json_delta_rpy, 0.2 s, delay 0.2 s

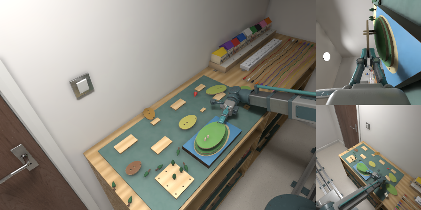R 569 170 917, -24 97 -6, 0 -6 -100, 5. Base. Camera 247 843 1696, 56 -48 -68, -69 -72 -7

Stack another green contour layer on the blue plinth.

{"arm": {"position": {"x": -0.1, "y": 0.2, "z": -0.7}, "grip": 0.00}}
